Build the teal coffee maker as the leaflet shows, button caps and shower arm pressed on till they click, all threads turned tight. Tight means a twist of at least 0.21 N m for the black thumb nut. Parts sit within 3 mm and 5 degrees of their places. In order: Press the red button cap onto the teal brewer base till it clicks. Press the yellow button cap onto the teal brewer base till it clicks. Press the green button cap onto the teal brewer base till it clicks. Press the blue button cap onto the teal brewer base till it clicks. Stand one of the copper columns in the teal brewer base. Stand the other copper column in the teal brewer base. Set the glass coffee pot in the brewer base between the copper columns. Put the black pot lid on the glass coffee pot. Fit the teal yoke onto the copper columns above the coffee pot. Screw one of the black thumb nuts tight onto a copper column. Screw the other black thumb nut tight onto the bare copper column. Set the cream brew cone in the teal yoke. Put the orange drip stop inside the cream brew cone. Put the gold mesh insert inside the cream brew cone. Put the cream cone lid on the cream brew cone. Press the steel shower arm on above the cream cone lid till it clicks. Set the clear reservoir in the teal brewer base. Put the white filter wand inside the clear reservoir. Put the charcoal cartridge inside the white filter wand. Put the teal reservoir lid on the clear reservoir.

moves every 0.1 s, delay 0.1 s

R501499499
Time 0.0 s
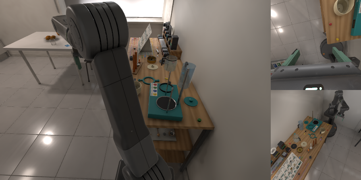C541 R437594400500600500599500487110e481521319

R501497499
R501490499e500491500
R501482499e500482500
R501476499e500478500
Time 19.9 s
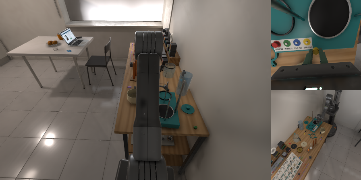C541 R529675422499600500490500401021e512547363

R510502510
hold
hold
hold
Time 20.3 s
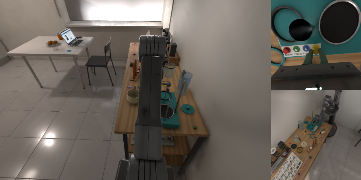C541 R535676428500600500489500401021e514551366

R500499499
hold
R499504499
R498513499501500500500
R498517500
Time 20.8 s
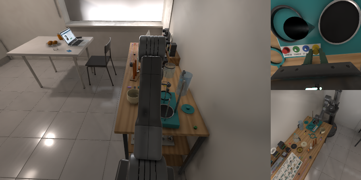C541 R535678428500600500489500401021e514551367

R500514499
R500508499
hold
hold
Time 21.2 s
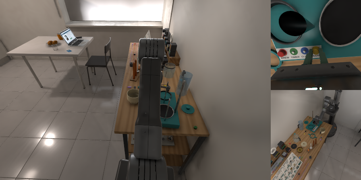C541 R534683428500600501489501401021e514555369

R500501499500500500510
hold
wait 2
R500498499
R500491499
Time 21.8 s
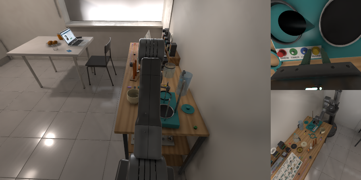C541 R534683428500600501489501401031e514555369

R500485499
R500487499
R500493499
R500497499
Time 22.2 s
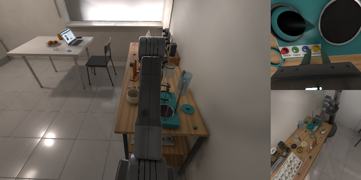C541 R534679428500600501489501401031e514552367

hold
hold
R500500499500500500469
hold
R500499500
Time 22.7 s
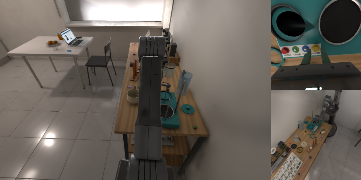C541 R534678428500600501489501401031e514552367

hold
hold
hold
R500500499
R500503499
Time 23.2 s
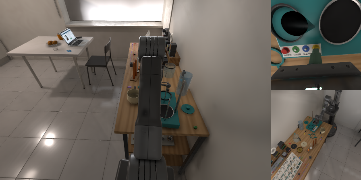C541 R534678428500600501489501401000e514552367

R500506499
R500506499
R500506499
R500506499
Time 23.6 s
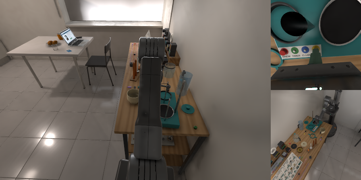C541 R534680428500600500489501401000e514553368

R500508499
R500510499
R500511499
R500511499
